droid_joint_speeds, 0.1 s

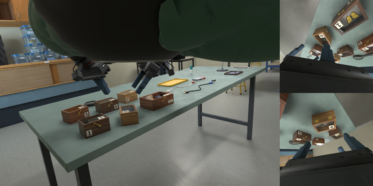R joints 84 3 -77 52 90 -58 -20, 1041 236 142, 27 58 -77, -91 42 0, 110. L joints 95 39 -97 54 120 -75 -50, 1045 370 156, 13 -46 -88, 89 45 -10, 0. Torso joints 567. Camera 423 628 298, 81 -53 -24, -57 -82 -9

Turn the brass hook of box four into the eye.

[0.01, 0.02, 0.00, 0.06, -0.01, -0.01, 0.04, 0.00, 0.00, 0.00, 0.00, 0.00, 0.00, 0.00, 0.00, 1.00, 0.000]
